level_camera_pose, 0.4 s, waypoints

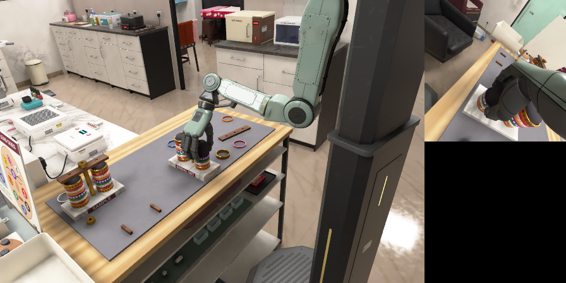R -83 624 970, 1 100 -1, -64 0 -77, 57, tips 19 16 149, 28 93 150, 5 93 150, -16 86 146. Base. Camera 723, -4 51 86, 100 7 0
R479656492501600499436500423057t500500500i500500500m500500500r500500500 B500500500

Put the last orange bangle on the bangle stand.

R480634496501600499427500432077t500492500i500511500m501512500r500518500
